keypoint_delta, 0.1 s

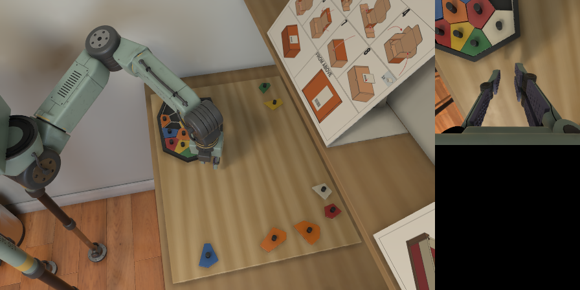R -26 782 539, 3 98 22, 99 0 -14, 26. Base. Camera 859, 0 80 61, 100 0 0

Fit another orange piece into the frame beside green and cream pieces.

R538500453500500497501499500 B500500500
